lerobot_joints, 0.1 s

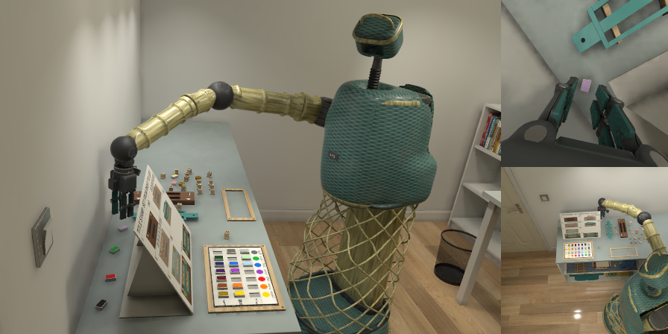R joints 101 13 52 47 -59 -71 6, 1020 -136 79, 4 -2 -100, -35 94 -3, 34. Torso joints 611. Base. Camera 1332 1163 799, -50 -78 -37, -86 50 9
{"j1.pos": 100.9, "j2.pos": 12.6, "j3.pos": 51.8, "j4.pos": 47.2, "j5.pos": -58.7, "j6.pos": -71.0, "j7.pos": 5.9, "grip.pos": 31, "t1.pos": 611.4, "forward.pos": 0.0, "left.pos": 0.0, "turn_left.pos": 0.0}

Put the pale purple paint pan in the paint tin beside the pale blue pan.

{"j1.pos": 100.1, "j2.pos": 12.5, "j3.pos": 51.2, "j4.pos": 47.3, "j5.pos": -58.8, "j6.pos": -69.7, "j7.pos": 5.8, "grip.pos": 31, "t1.pos": 611.5, "forward.pos": 0.0, "left.pos": 0.0, "turn_left.pos": 0.0}
